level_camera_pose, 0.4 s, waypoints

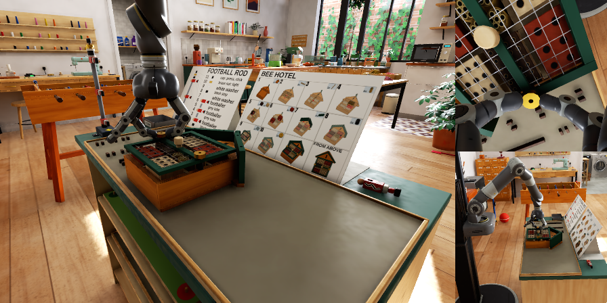R -179 201 630, 0 100 1, -99 0 -14, 21, tips 0 -23 158, 30 120 161, 0 21 160, -30 122 159. Camera 309, 0 36 93, 100 0 0
R455550408500600501401500486021t500500500i500500500m500500500r500500500

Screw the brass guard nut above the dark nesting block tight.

R455550408500600500419500558004t500508496i500496504m500486493r500494505
